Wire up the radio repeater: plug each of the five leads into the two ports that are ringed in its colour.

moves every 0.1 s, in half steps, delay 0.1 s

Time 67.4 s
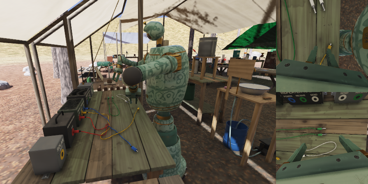C516 R440568579465592483456500590110e499539645 L493597497501592539600501495030e493527406

L525502504500516500500
L510500500
hold
hold
hold
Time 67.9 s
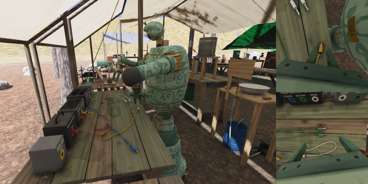C516 R440568579465592483456500590110e499539645 L500597499507592538598500481030e492528408

hold
L500512500500498500500
L500526500
L500538500500496498500
L500542500
L500540500500496500500
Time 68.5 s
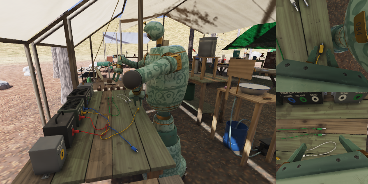C516 R440568579465592483456500590110e499539645 L500603499507592538598499483030e493532408

L500534498
L500524498
L500514500
hold
L502502500
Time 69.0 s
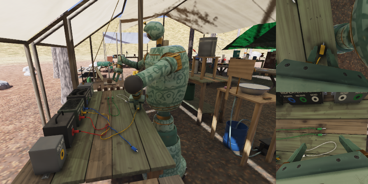C516 R440568579465592483456500590110e499539645 L500610499507592538599500484030e494538408

hold
L502500500500500500469
hold
hold
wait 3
L493476495500498500500
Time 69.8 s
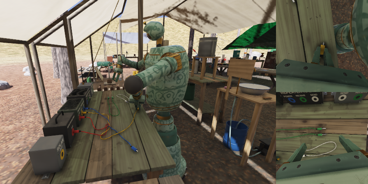C516 R440568579465592483456500590110e499539645 L500610498507592538599500484012e494538408

L485448486500494500500
L473418476500490500500
L463400466500486500500
L449396455500478500500
L441404446500468500500
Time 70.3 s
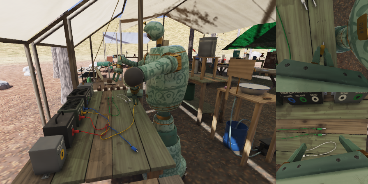C516 R440568579465592483456500590110e499539645 L495595494504592539600500491012e496525403

L434410441502464500500
L430412438502462500500
L427414436500460500500
L429416436500460500500
L429416436500460500500
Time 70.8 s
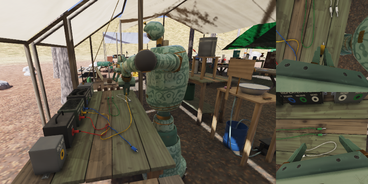C516 R440568579465592483456500590110e499539645 L475569477490592538597500526012e512505390

L431418433500460500500
L433422425498458500500
L436428416498456500500
L442434405500454500500
L448444396500454500500e539482489
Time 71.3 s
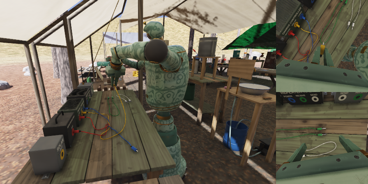C516 R440568579465592483456500590110e499539645 L459551460478592532582500557012e519499388

L457458388500452502500e541488488
L464470383498452502500
L473484377498452500500
L478496372498454500500
L482510371498456500500
